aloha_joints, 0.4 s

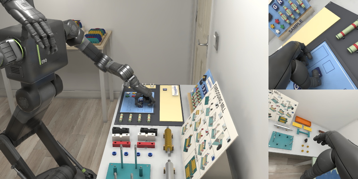R joints 115 58 -54 82 -101 114 -161, 426 -408 548, -1 0 -100, 100 0 -1, 96, tips 15 -12 123, 21 106 124, 4 106 125, -13 107 122, -28 104 102. L joints 18 39 -32 110 12 -81 58, 454 270 1, -1 0 -100, -94 -35 1, 18, tips 17 -23 107, 17 -70 107, 6 -43 74, -10 -40 66, -22 -39 60. Torso joints 347. Base. Camera 1080 -1048 818, -42 80 -44, 89 45 -2
[0.310, 0.674, -0.556, 1.913, 0.203, -1.417, 1.006, 0.19, 0.017, -0.023, 0.107, 0.017, -0.070, 0.107, 0.006, -0.043, 0.074, -0.010, -0.040, 0.066, -0.022, -0.039, 0.060, 2.003, 1.016, -0.935, 1.423, -1.764, 1.993, -2.814, 1.00, 0.015, -0.012, 0.123, 0.021, 0.106, 0.124, 0.004, 0.106, 0.125, -0.013, 0.107, 0.122, -0.028, 0.104, 0.102, 0.347, 0.000, 0.000, 0.000]

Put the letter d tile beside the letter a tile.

[0.314, 0.760, -0.508, 1.929, 0.286, -1.395, 0.979, 0.19, 0.017, -0.023, 0.107, 0.017, -0.071, 0.108, 0.006, -0.044, 0.074, -0.010, -0.040, 0.066, -0.021, -0.039, 0.060, 2.002, 1.017, -0.935, 1.426, -1.763, 1.992, -2.813, 1.00, 0.015, -0.012, 0.123, 0.021, 0.106, 0.124, 0.004, 0.106, 0.125, -0.013, 0.107, 0.122, -0.028, 0.104, 0.102, 0.348, 0.000, 0.000, 0.000]
